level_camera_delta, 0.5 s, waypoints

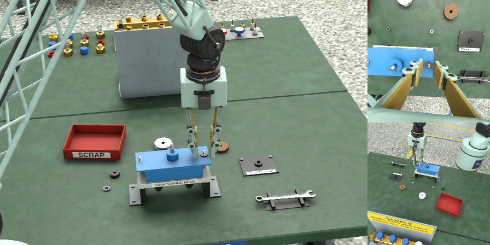R 28 989 1310, 0 100 0, 100 0 3, 34. Base. Camera 1137, -2 57 82, 100 3 0

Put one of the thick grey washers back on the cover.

R500490500500500500501 B500500500
